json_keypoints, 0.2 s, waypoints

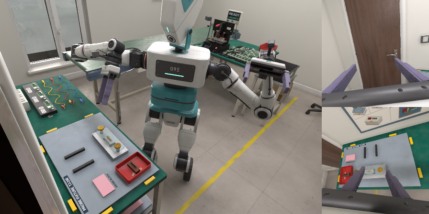R 395 -288 203, 56 -8 -82, -65 -66 -38, 70. L 371 363 405, 98 -20 -7, -19 -98 2, 128. Base. Camera 1069 112 716, -80 -15 -58, -23 97 7
{"right": {"points": [328.0, -279.0, 302.2, 424.8, -258.8, 220.6, 366.2, -317.7, 186.1]}, "left": {"points": [253.6, 386.3, 413.7, 356.6, 290.3, 406.5, 385.4, 435.4, 404.0]}, "base": [0.0, 0.0, 0.000]}

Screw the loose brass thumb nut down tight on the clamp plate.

{"done": true}
